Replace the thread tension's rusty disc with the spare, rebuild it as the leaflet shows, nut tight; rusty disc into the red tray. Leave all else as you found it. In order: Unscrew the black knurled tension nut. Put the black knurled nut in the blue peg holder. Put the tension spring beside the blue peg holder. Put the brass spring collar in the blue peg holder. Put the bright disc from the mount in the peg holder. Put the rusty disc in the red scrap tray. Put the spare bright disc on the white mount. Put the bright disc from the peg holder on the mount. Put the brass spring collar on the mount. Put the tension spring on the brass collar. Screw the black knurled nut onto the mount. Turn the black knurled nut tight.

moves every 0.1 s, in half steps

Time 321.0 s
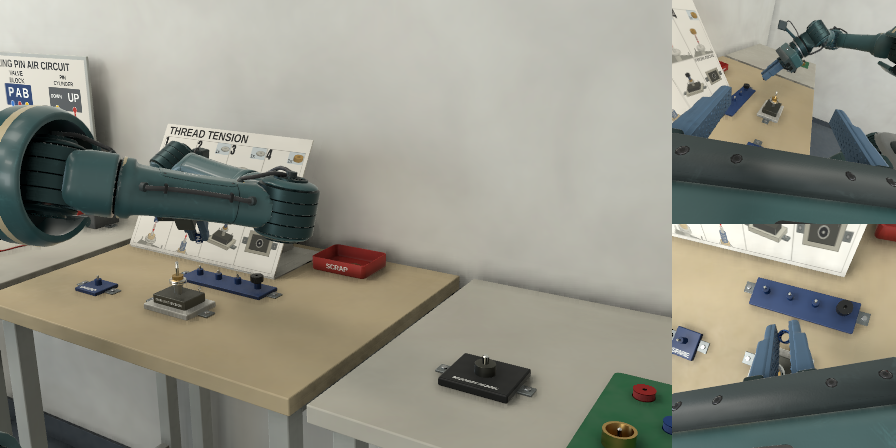C518 R432618604505576565600500493012e481580514 L352591626592507462463493407110e269617586

R443512438e500508494
R458520455e500506498
R476522476
R491520493
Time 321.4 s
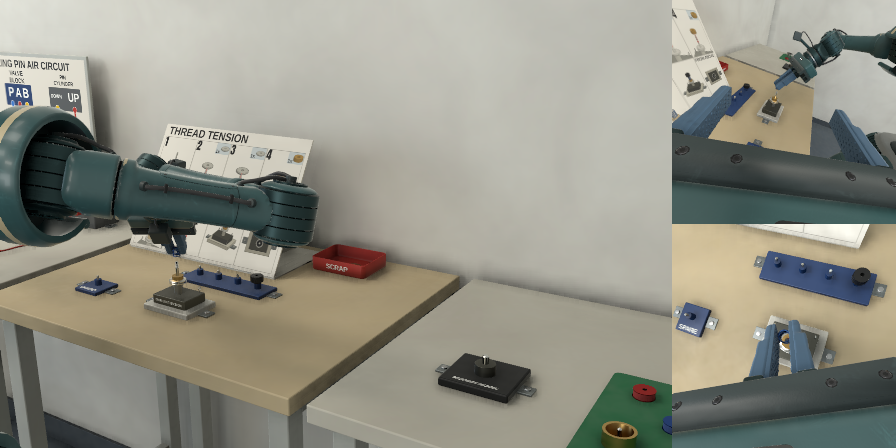C518 R424621596505576564600500493012e481582513 L352591626592507462463493407110e269617586

R498514498
hold
hold
hold
R500506502
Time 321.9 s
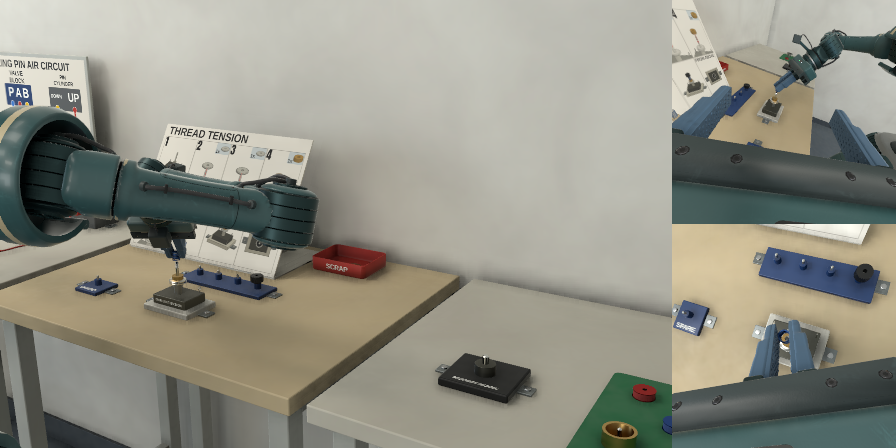C518 R424623596504577564600500493012e480583513 L352591626592507462463493407110e269617586

R500512502
R500510500
hold
hold
hold
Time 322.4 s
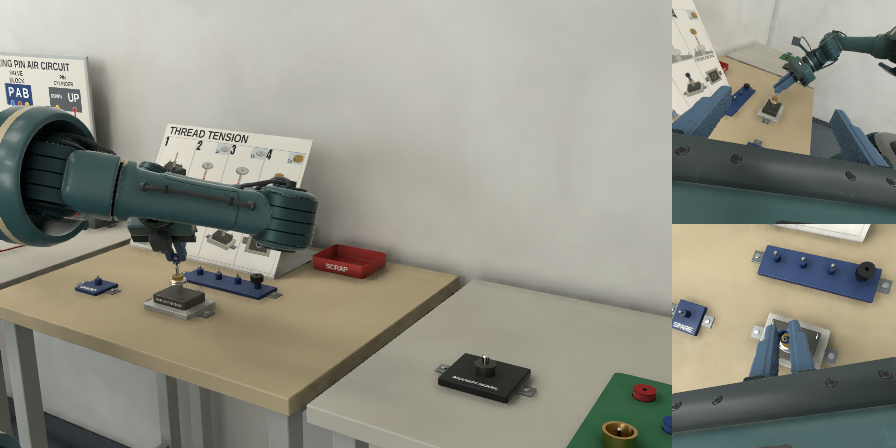C518 R424624596504577564600500493012e480583513 L352591626592507462463493407110e269617586

R500514500
R500528500
R500532500
R500524500
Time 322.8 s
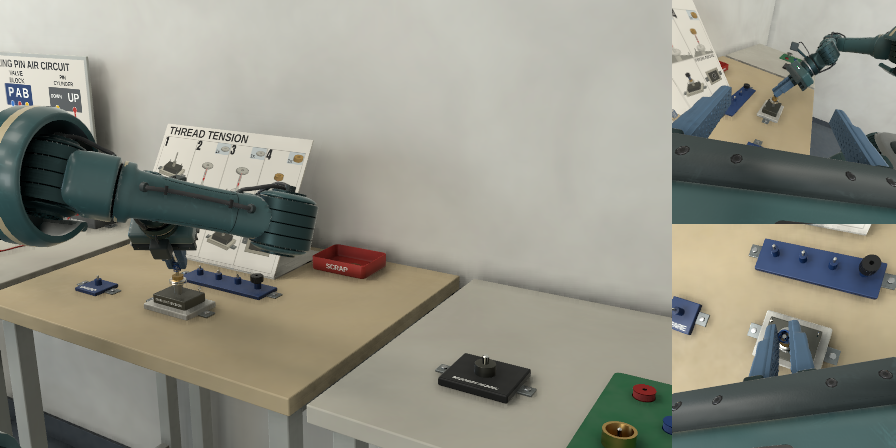C518 R425629596504577564600500493012e480585512 L352591626592507462463493407110e269617586

R498514500
hold
hold
R500502500500500500513
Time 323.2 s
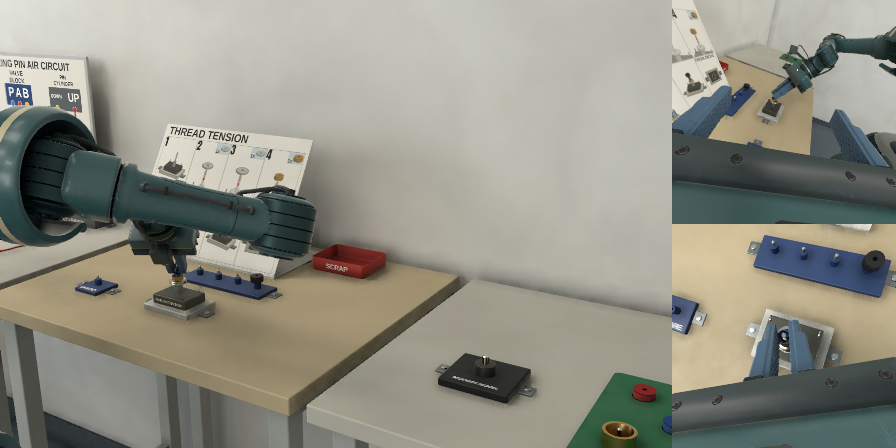C518 R424630596504576564600500493012e480586512 L352591626592507462463493407110e269617586

hold
hold
hold
R500486500
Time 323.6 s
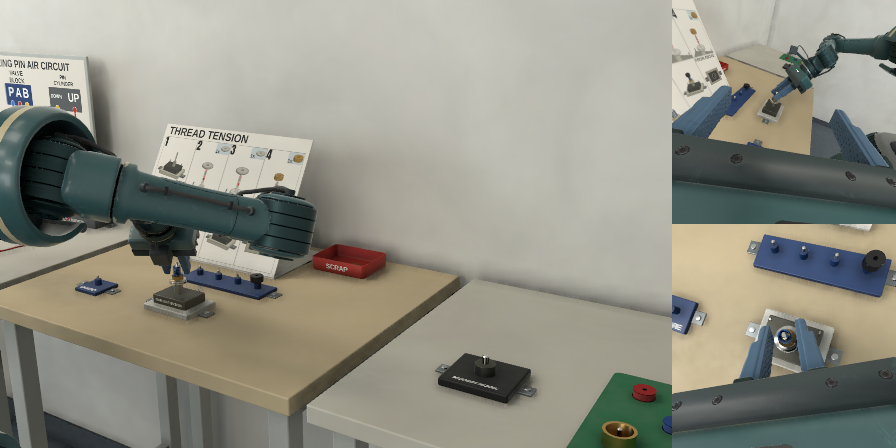C518 R424630596504576564600500493025e480586512 L352591626592507462463493407110e269617586

R500462500
R510450505494494498500
R527458516484486497503
R542472525477478494504
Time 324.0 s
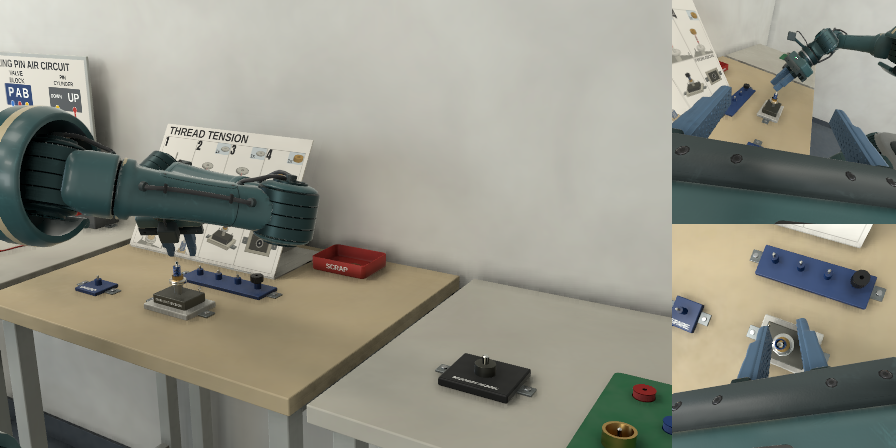C518 R428622598502581559600498500030e481581513 L352591626592507462463493407110e269617586

R553484530473474494500
R561494531471474494500
R563500533473474492500
R561504533473472492503
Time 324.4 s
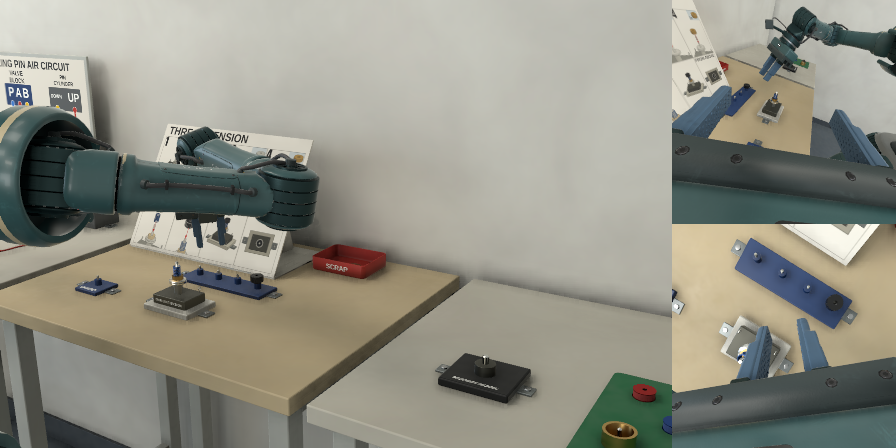C518 R441620605497591542598494520032e481577517 L352591626592507462463493407110e269617586

R561506533473472492500
R563512531473472494500
R561524529471472492500
R552540524471472492504e478494554
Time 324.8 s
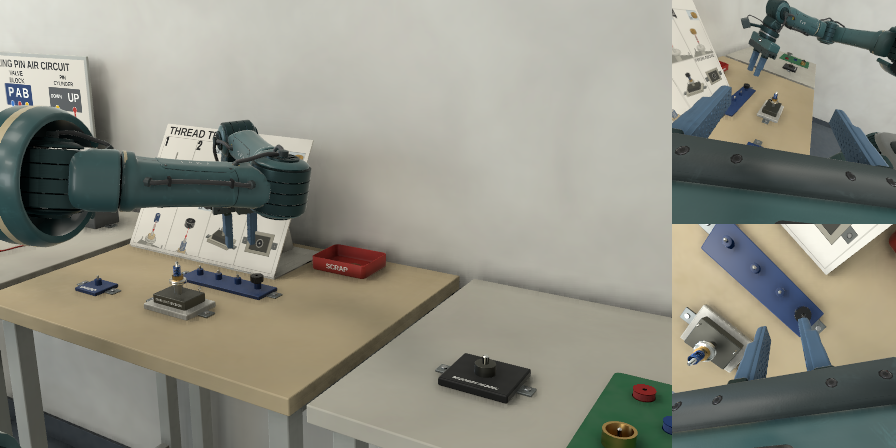C518 R453624612496598521591495541036e478575526 L352591626592507462463493407110e269617586

R542552519473474492500e474504554
R531562510475474492500e472514552
R518568501475474492500e472518546
R510560497481482493500
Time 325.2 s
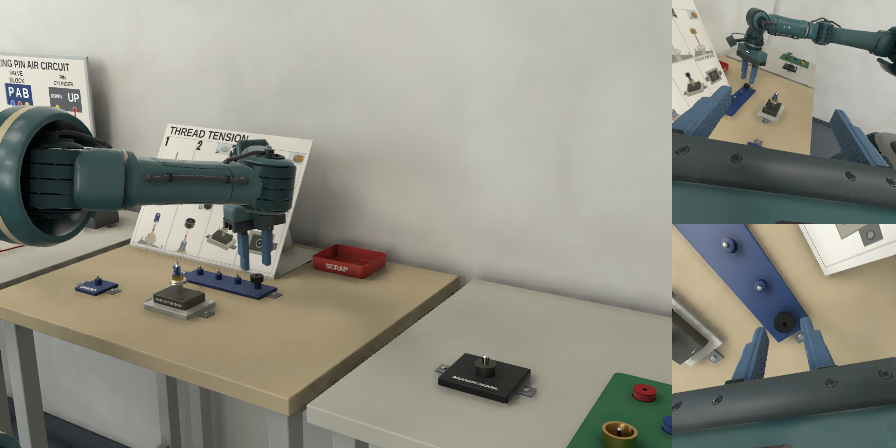C518 R459636614498600504583499556036e472577537 L352591626592507462463493407110e269617586

R502550498492492497500
R500534500498498498500
R500516500
hold
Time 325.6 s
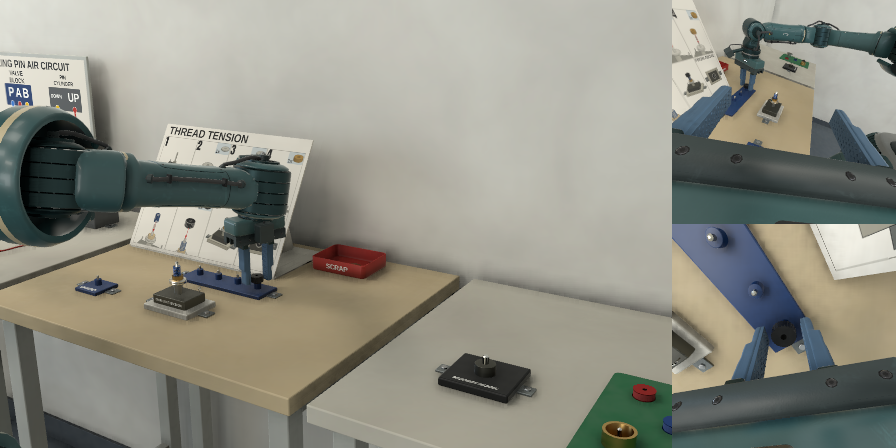C518 R459643614500600500581500559036e470580540 L352591626592507462463493407110e269617586

hold
hold
R500500500500500500464
hold
hold
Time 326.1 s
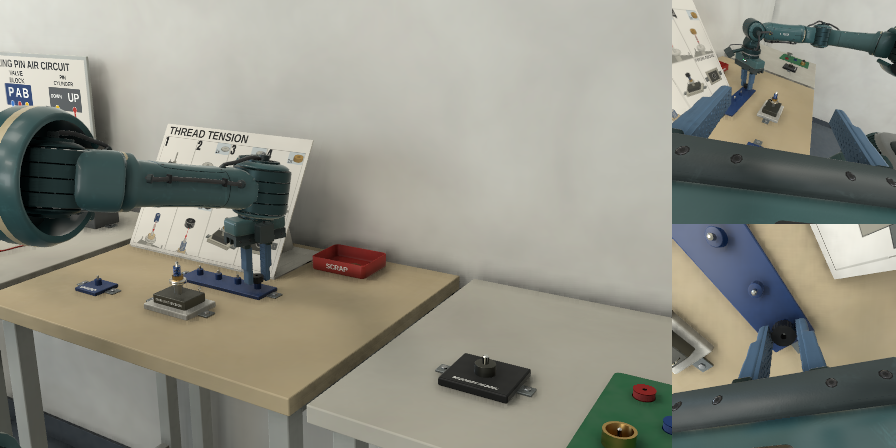C518 R459643614500600500581500559024e470580540 L352591626592507462463493407110e269617586

hold
hold
hold
R500492500
R500480502
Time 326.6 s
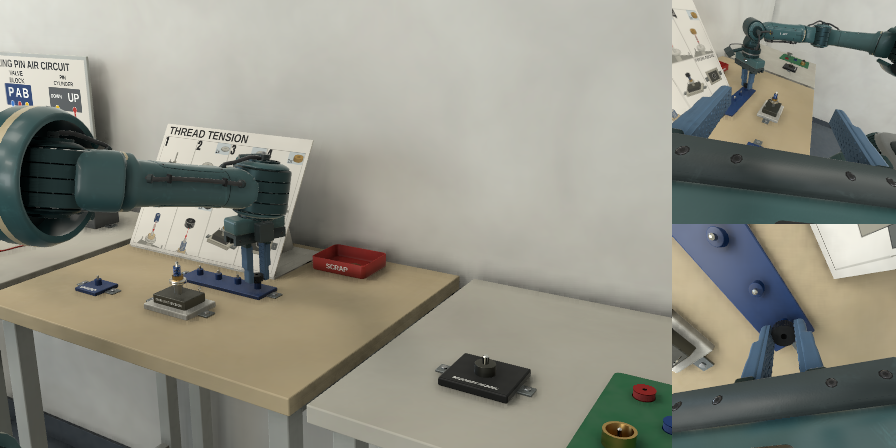C518 R459643614500600500581500559023e470580540 L352591626592507462463493407110e269617586

R500462502500492500500
R500450500500480500500
R500438500500468500500
R498434498500464502500
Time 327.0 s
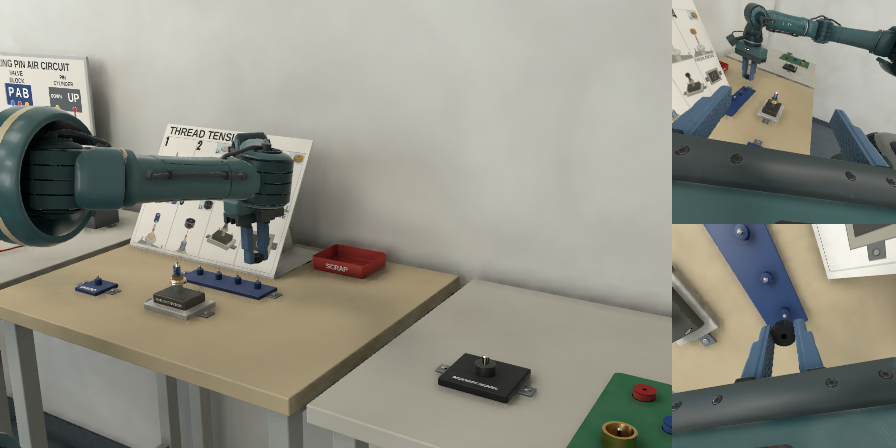C518 R459631614500600500570500572023e471575539 L352591626592507462463493407110e269617586

R494432497500462502500
R485434493500460500500
R473440486500460500500
R460450479498462500500
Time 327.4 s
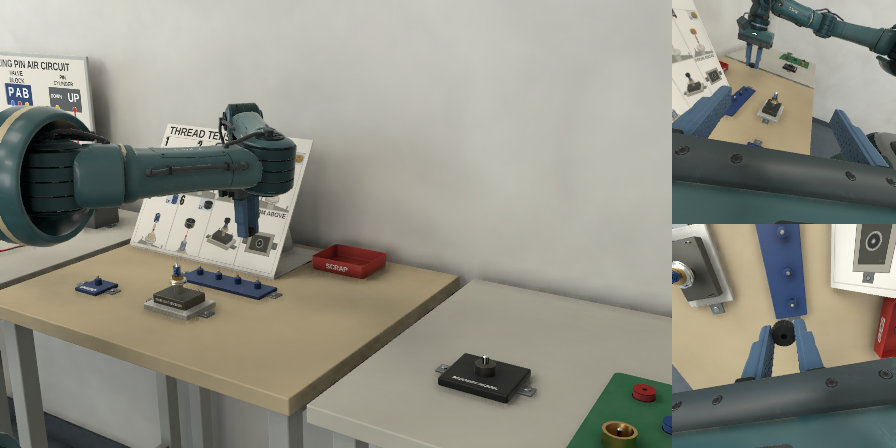C518 R455618611500600501546499589023e472570538 L352591626592507462463493407110e269617586

R452464474498462502500
R443476471500460502500
R441488467500462500500
R439494467498462500500
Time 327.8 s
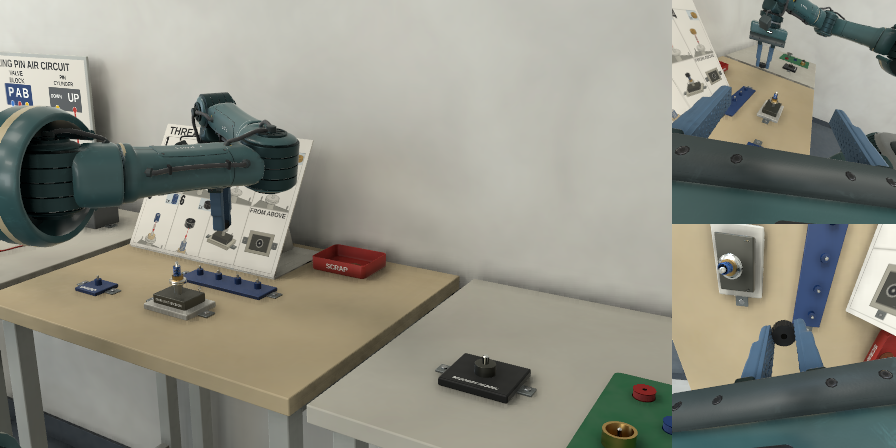C518 R443613604501600500520499598023e474568536 L352591626592507462463493407110e269617586

R439500467498460502500
R437502467500460502500
R439504467500462502500
R441506469500464502500
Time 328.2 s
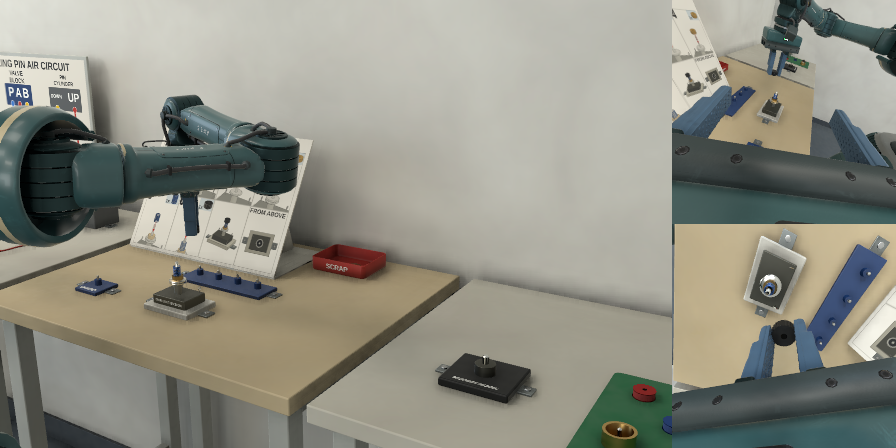C518 R430614597500600500491500600023e474569536 L352591626592507462463493407110e269617586

R452512474498468500500
R468514483498478500500
R483512491500488500500
hold
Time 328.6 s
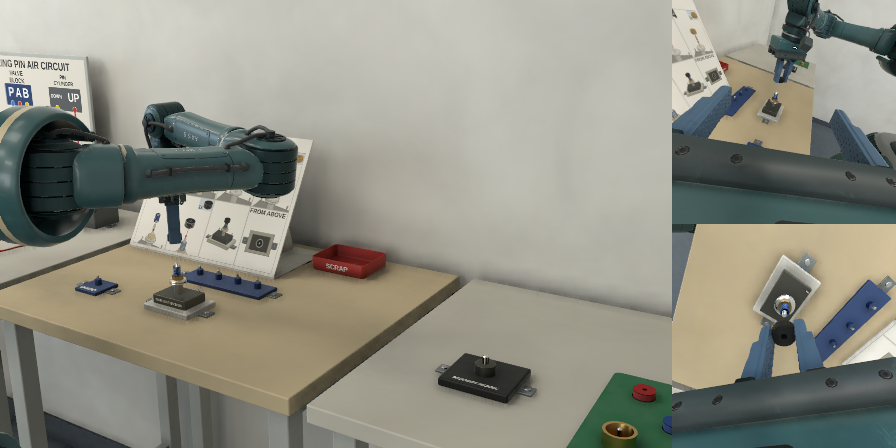C518 R424616594500600500477500597023e473570537 L352591626592507462463493407110e269617586

R500502500500498500500
hold
hold
R500516500
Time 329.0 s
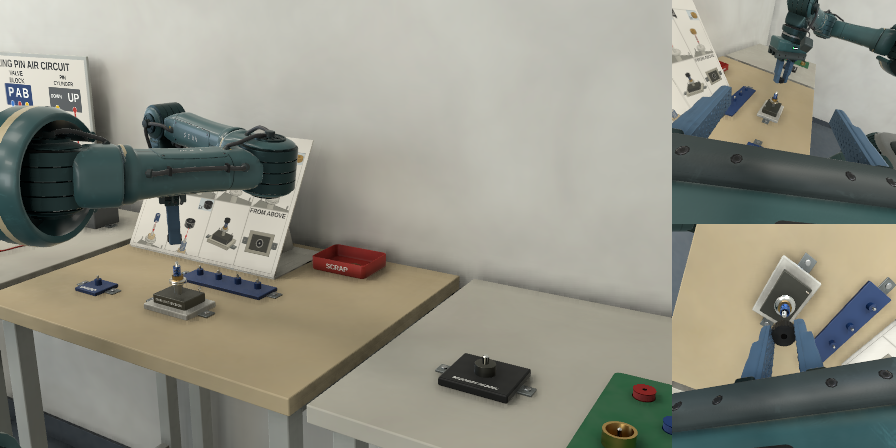C518 R424616594500600500476500597023e473570537 L352591626592507462463493407110e269617586

R500532500
R500542500
R500540500
R502532500
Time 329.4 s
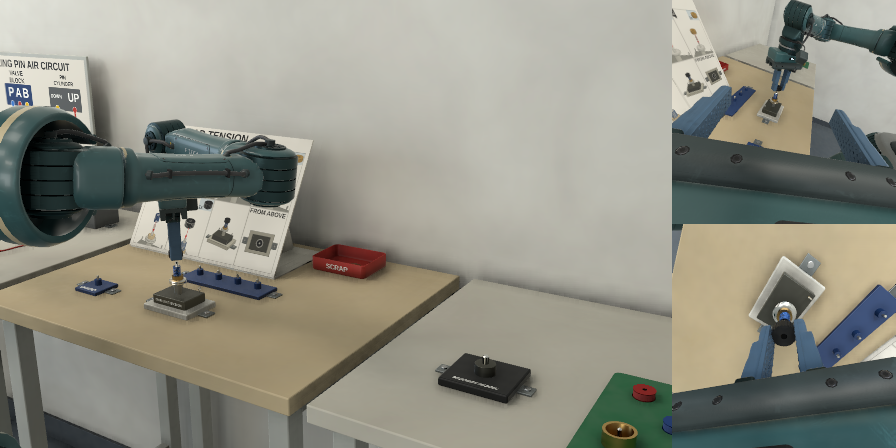C518 R424624594500600500476500597023e473574537 L352591626592507462463493407110e269617586

R500522500
hold
hold
hold
hold
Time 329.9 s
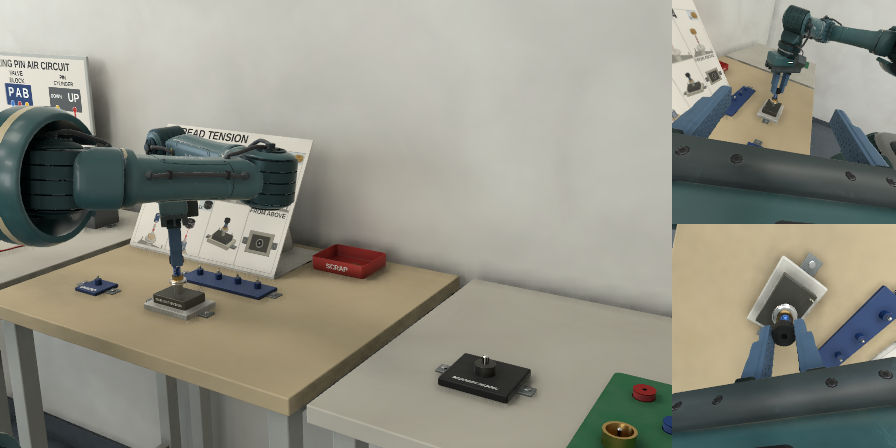C518 R424627594500600500476500597023e473575537 L352591626592507462463493407110e269617586

R500500502500544500500
R500500502500588500500e500498500
R498500502502606498500
R498500502502606498500
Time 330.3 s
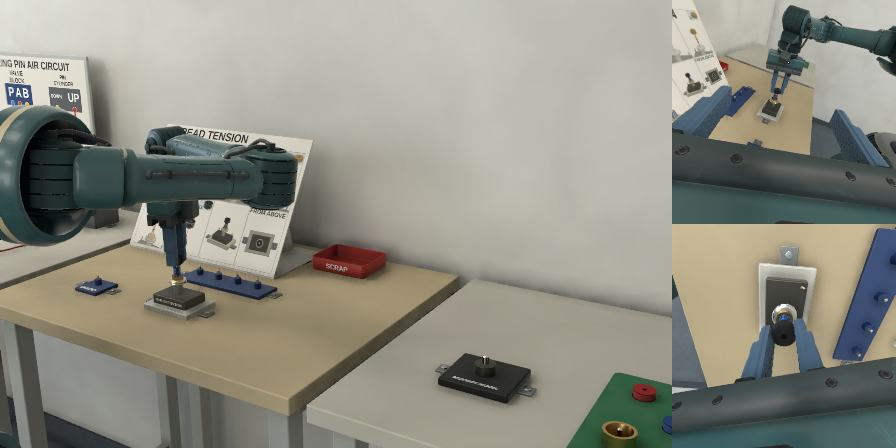C518 R424627594500600500535500594023e473575537 L352591625592507462463493407110e269617586

R498500502502606498500
R498500502502606498500
R500500502502608498500
R498500502502608498500
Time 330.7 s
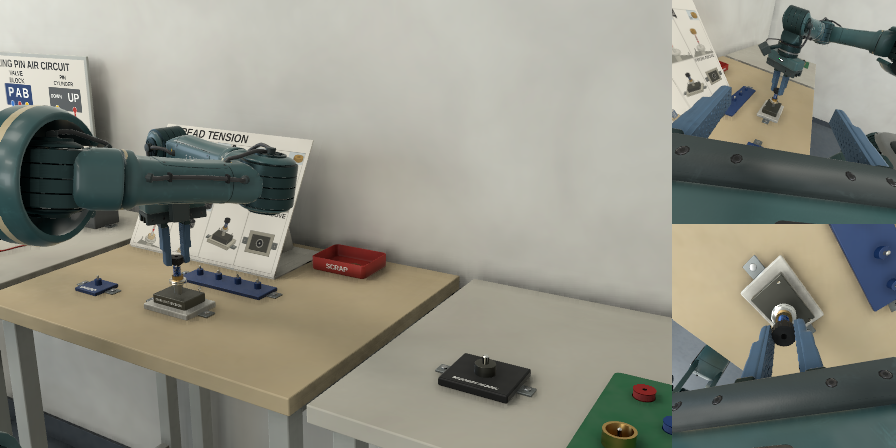C518 R424627594500600500586500551023e473576536 L352591626592507462463493407110e269617586

R498500502502608498500
R498500502502608498500
R498500500502608498500e500502500
R498500500502608498500
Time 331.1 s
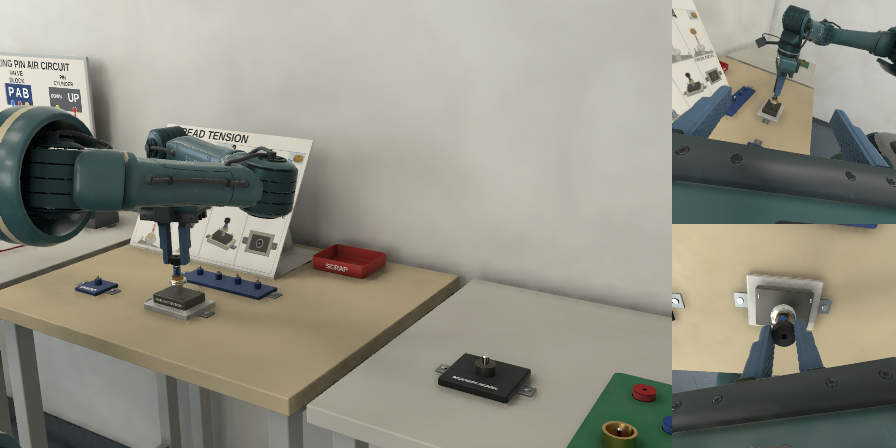C518 R424627594500600500594500465023e472578536 L353591626592507462463493407110e269617586

R498500500500606498500
R498500500500606498500
R498500500500606498500
R498500500500606498500
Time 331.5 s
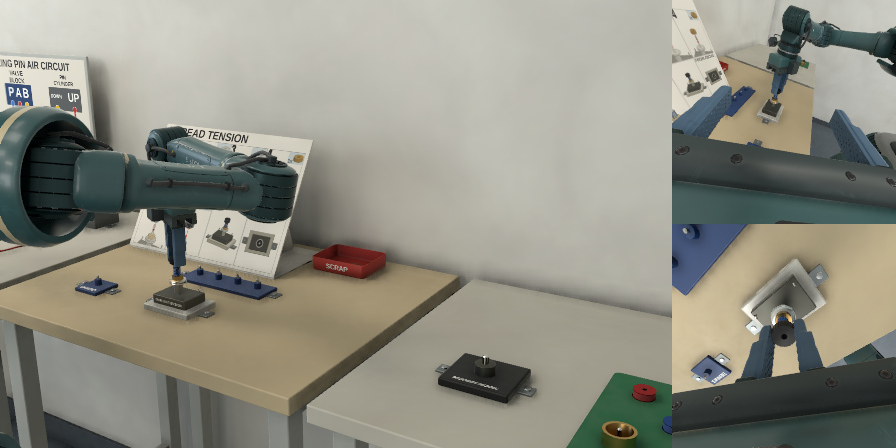C518 R425627594499600500543501410023e472579536 L353591626592507462463493407110e269617586

R498500500500606496500
R498500500500608496500
R498500500500608498500
R498500500500600498500e498502502
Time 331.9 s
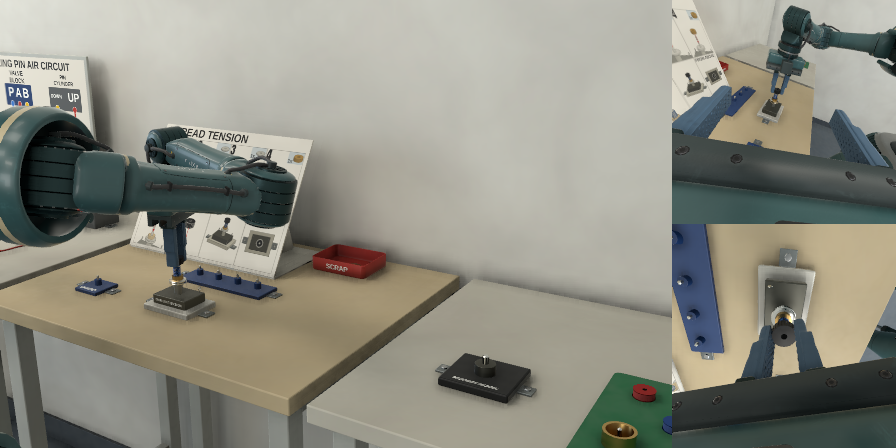C518 R425627594500600500475500403023e472581536 L352591626592507462463493407110e269617586

R498500502500564500500
R498500502500524500500
hold
hold
R498500502500500500510
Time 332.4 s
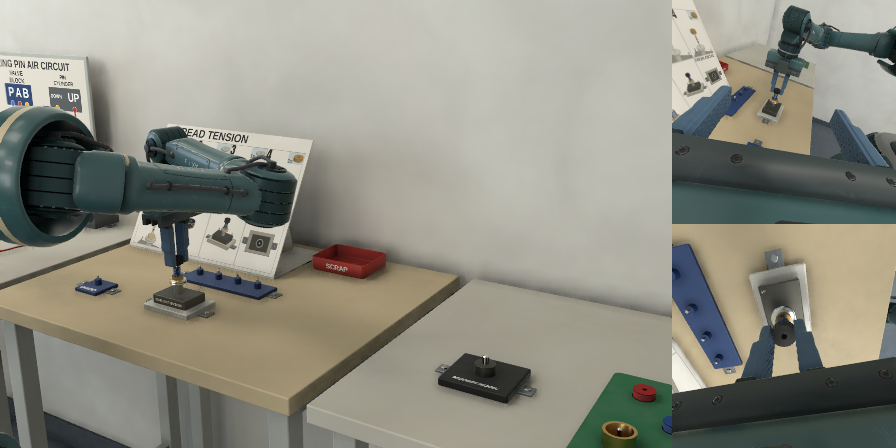C518 R425627594500600500449500414023e472581536 L352591625592507462463493407110e269617586

R498500502500500500509
hold
hold
R500500498500474502500
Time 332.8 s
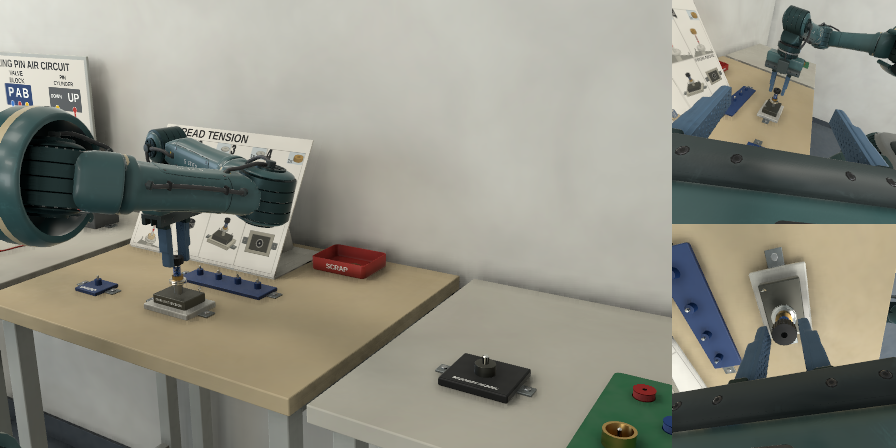C518 R424627594500600500449500414032e472581536 L352591626592507462463493407110e269617586

R500500498498430502500
R500500500498400502500
R500500502500390502500
R500500500500388502500
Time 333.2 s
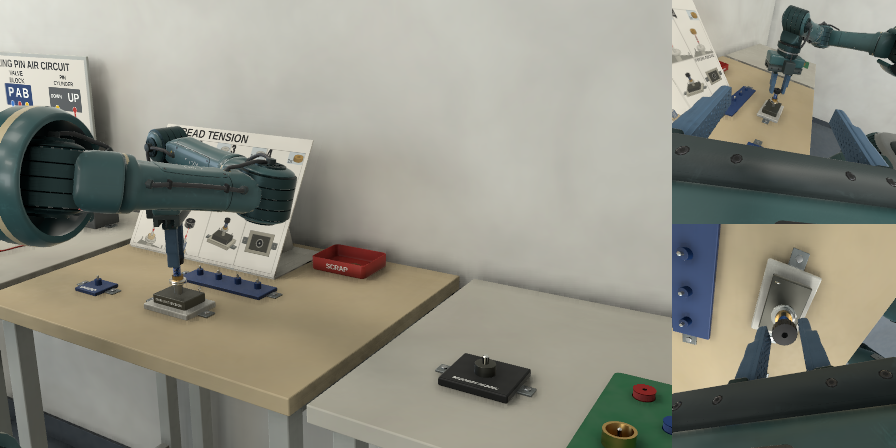C518 R424627594500600500509500400032e472580536 L352591626592507462463493407110e269617586

R502500498500388502500
R502500500500388502500
R500500500500386502500
R500500500500386502500
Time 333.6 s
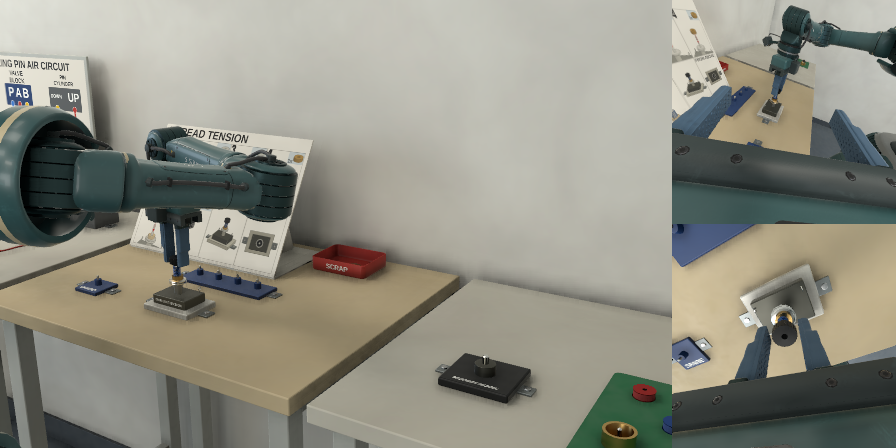C518 R424627594500600500572500431032e472579536 L352591626592507462463493407110e269617586

R500500500500388502500e502488500
R500500500500390502500
R502498500498390502500
R502500500498388502500
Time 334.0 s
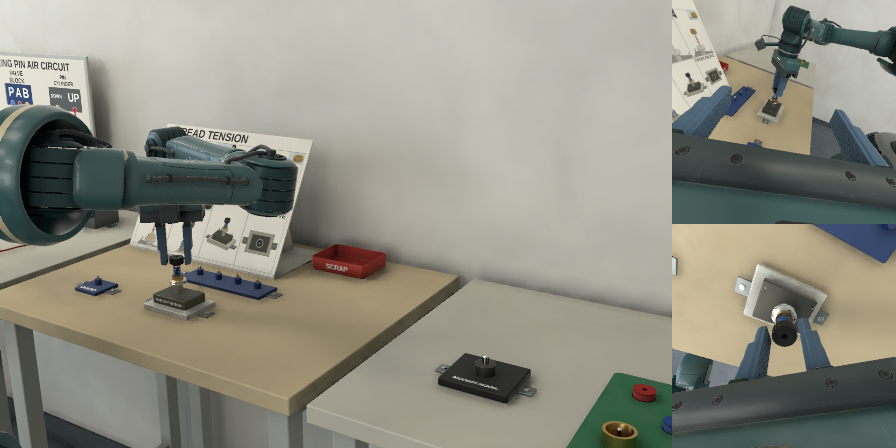C518 R424627594500600500599500515032e473577536 L352591626592507462463493407110e269617586

R500500502500386502500
R500500500500388502500
R500500500500386502500
R500500500500388502500
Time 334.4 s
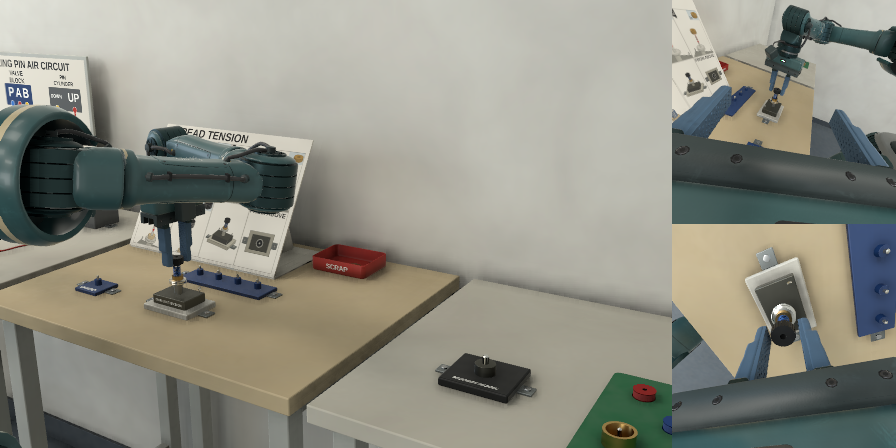C518 R425627594500600500556500583032e473576536 L352591626592507462463493407110e269617586

R500500500500388502500
R500500500500388502500e502490500
R500500500498388502500
R500498500498388502500
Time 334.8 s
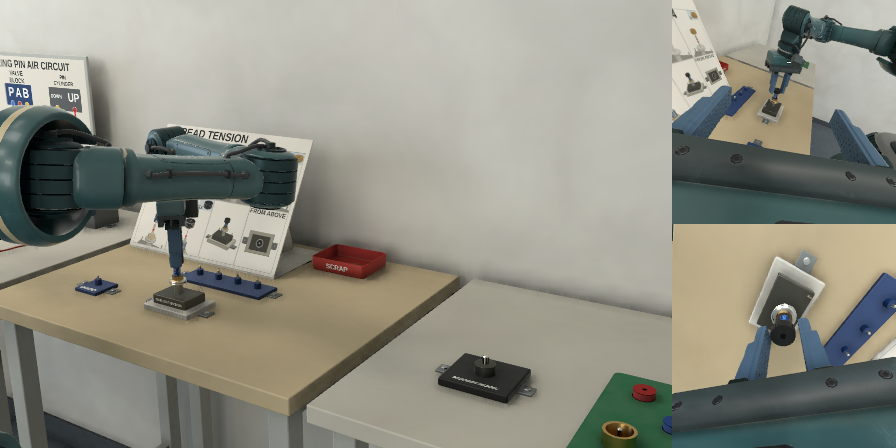C518 R425627594500600500478500598032e473574536 L352591626592507462463493407110e269617586

R500498500500388502500
R500500500500388502500
R500500500500388502500
R500500500498386502500
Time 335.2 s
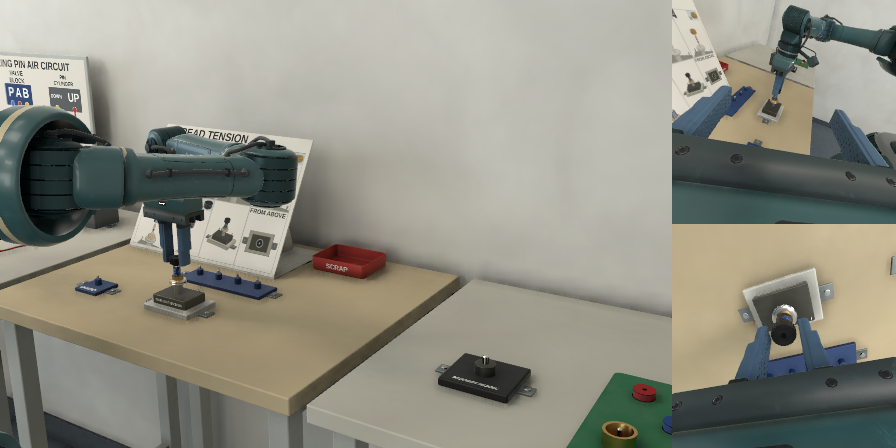C518 R424627594500600500414500551032e473574536 L352591626592507462463493407110e269617586

R502500500500388502500
R500500500500388502500e500488502
R500500500500388500500
R500500500500412500500
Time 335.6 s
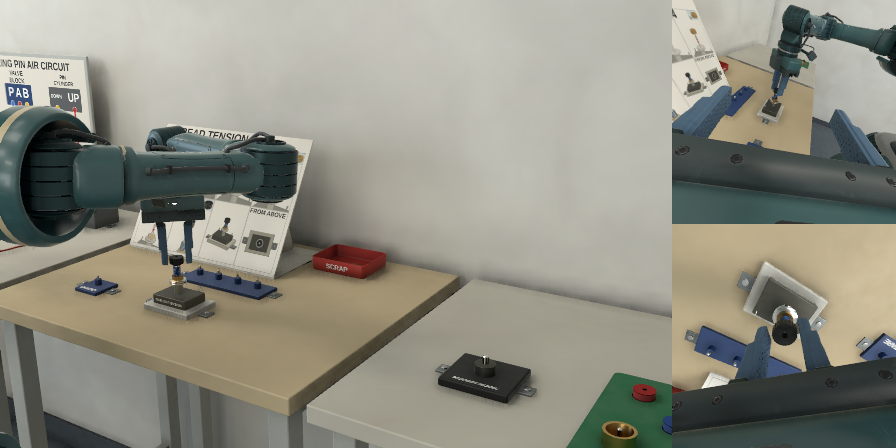C518 R425627594500600500404500472032e473572537 L352591626592507462463493407110e269617586

R500500500498456500500
hold
R500500500500498500500
R500500500500500500468
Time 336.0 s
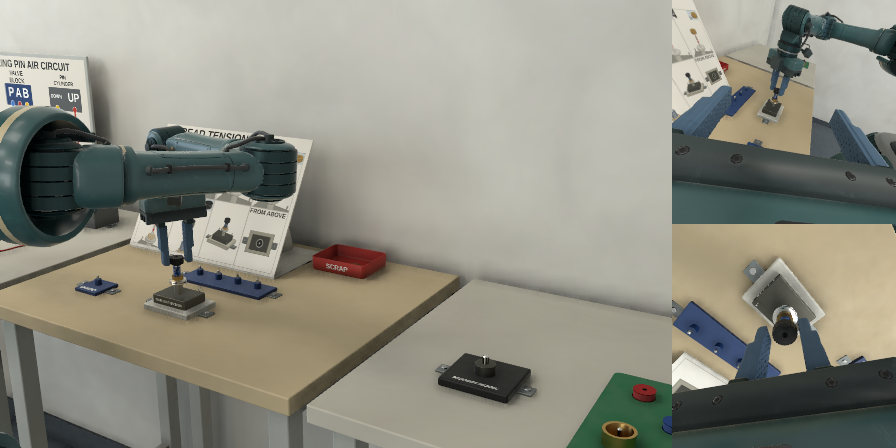C518 R425627594500600500412500453032e473572537 L352591626592507462463493407110e269617586

hold
hold
hold
hold
hold
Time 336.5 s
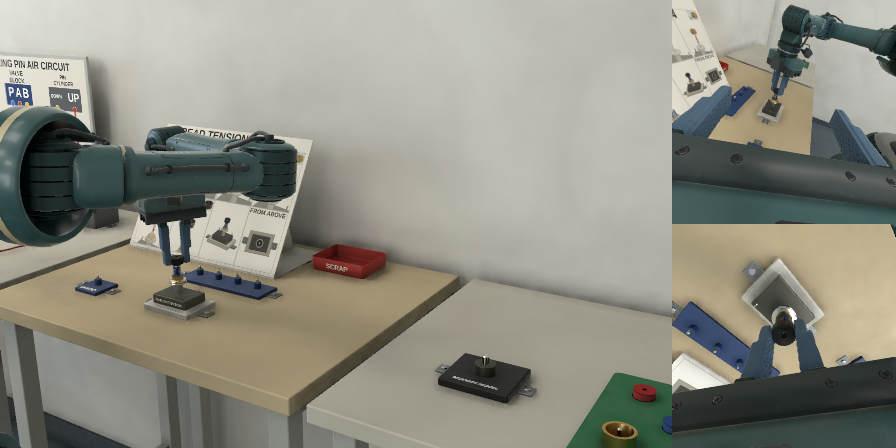C518 R424627594500600499412500453024e473572537 L352591626592507462463493407110e269617586

R502500502502526500500
R502500502502568498500
R502500502502600498500
R502500502502612498500
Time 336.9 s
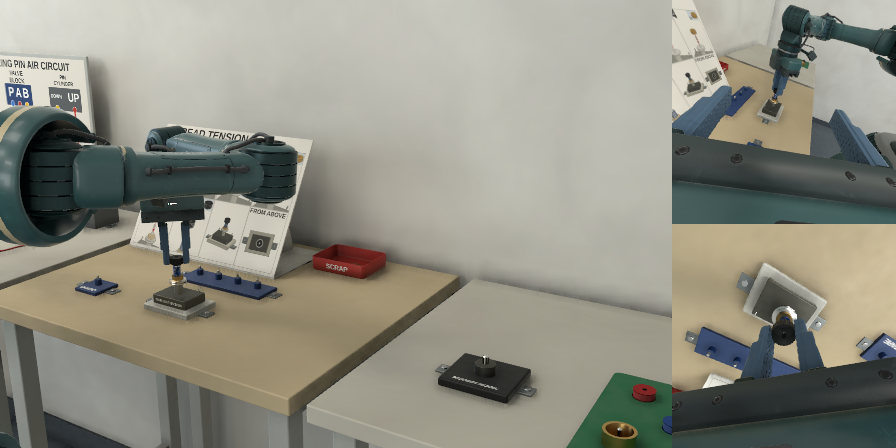C518 R424627594500600500402500483024e473572537 L352591626592507462463493407110e269617586

R502500502502614496500
R502500502500614496500
R502500500500614496500
R502500500500614496500
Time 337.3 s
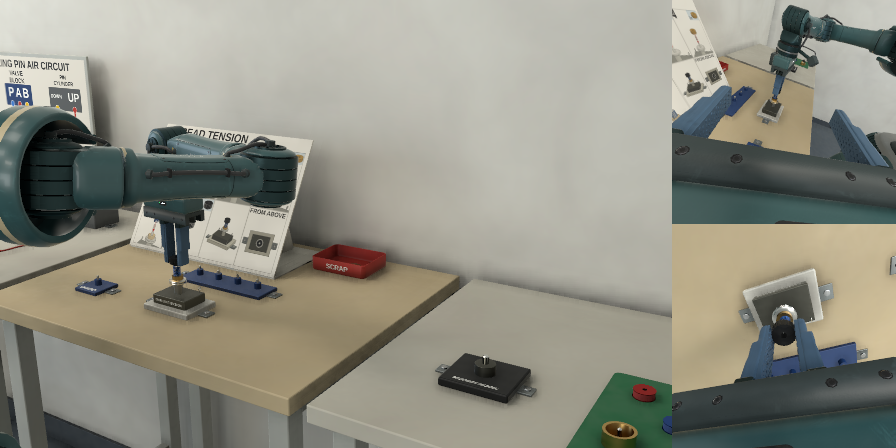C518 R424627594499600500420499560024e473574536 L352591625592507462463493407110e269617586

R500500502500614496500e500500500
R500500502500612496500
R500500502500614496500
R500500502500614496500
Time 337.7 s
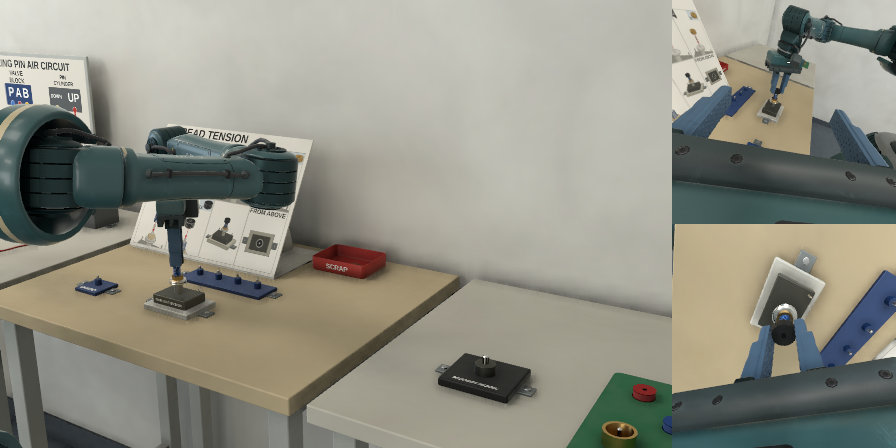C518 R424627594499600500501500600024e473575536 L352591625592507462463493407110e269617585

R500500502500610496500
R500500502500610498500
R500500502502614498500
R500500502502614498500e500500500
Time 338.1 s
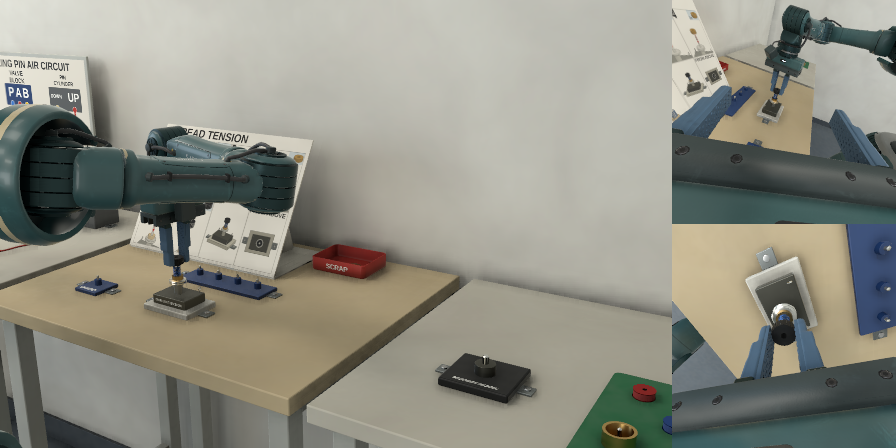C518 R424627594500600500573500568024e473576536 L352591625592507462463493407110e269617585

R500500502502612496500
R500500502500612496500
R500500502500612498500
R500500502502614498500
